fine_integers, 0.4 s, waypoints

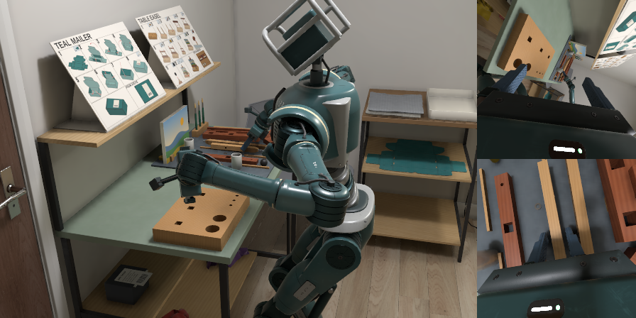R 393 -454 39, 58 -1 -82, -1 -100 0, 35. L 309 357 273, 44 -75 -49, 24 -43 87, 110. Base. Camera -198 1459 835, 28 -87 -39, -95 -30 -3
39318,-45444,3886,29906,-121,9507,3547,30916,35682,27256,20331,5422,3325,11000,0,0,0

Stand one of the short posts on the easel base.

39647,-45395,3500,29900,-38,9510,3547,30860,35653,27263,20329,5413,3335,11000,-71,-6,-1
